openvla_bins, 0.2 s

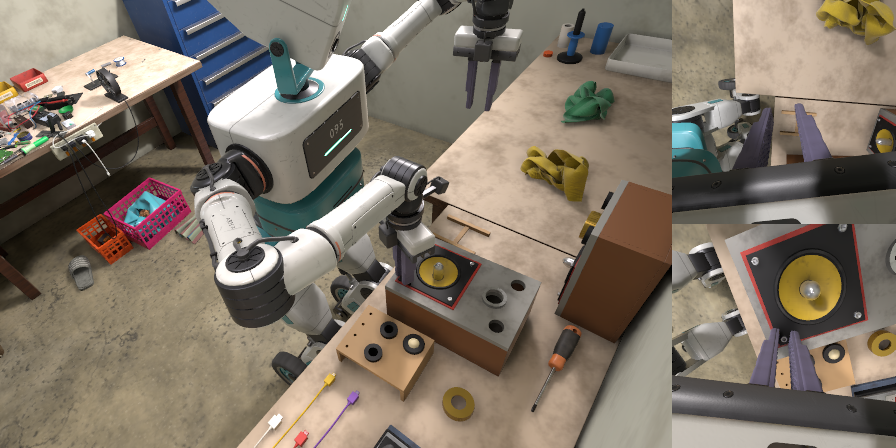R 141 103 872, 12 68 72, 43 62 -66, 15. L 335 -283 988, 12 68 72, 89 25 -39, 31. Base. Camera 853, -12 -69 -72

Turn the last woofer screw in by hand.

128 128 128 127 121 121 0 128 128 128 128 128 128 62 128 128 128
